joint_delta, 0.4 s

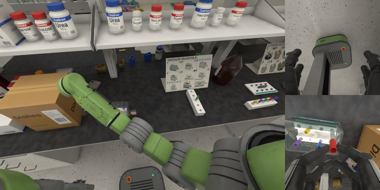R joints -50 27 53 35 123 130 87, 497 225 1139, 27 3 -96, -5 100 2, 10, tips 18 -11 147, 18 15 147, -18 7 146, -18 -4 146. L joints 84 6 -8 68 147 100 -128, 98 437 694, -7 -28 -96, 97 -26 0, 126, tips 18 74 147, 18 -74 147, -18 -74 147, -18 74 147. Torso joints 843. Base. Head -8 51. Camera 107 -7 1683, 62 -9 -78, -14 -99 0

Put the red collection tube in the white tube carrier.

R511528464494519475509490t500511495i500482492m500485493r500515493 L499501500499500500501500r500500500 B500500500
